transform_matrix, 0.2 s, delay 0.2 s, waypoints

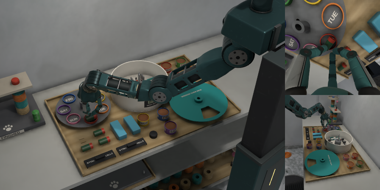R 556 317 89, 0 0 -100, -100 7 0, 12, tips 0 -25 154, 8 4 152, -8 4 153. Base. Camera -566 960 1333, 57 -48 -67, -64 -77 0
matrix: -0.071 -0.997 -0.003 0.556 -0.997 0.071 -0.003 0.317 0.003 0.003 -1.000 0.089; gripper: 0.012; thumb: 0.000 -0.025 0.154; index: 0.008 0.004 0.152; middle: -0.008 0.004 0.153
base: 0.000 0.000 0.000

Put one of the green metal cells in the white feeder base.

matrix: -0.072 -0.997 0.000 0.557 -0.997 0.072 0.001 0.318 -0.001 0.000 -1.000 0.085; gripper: 0.011; index: 0.007 0.003 0.151; middle: -0.007 0.004 0.153
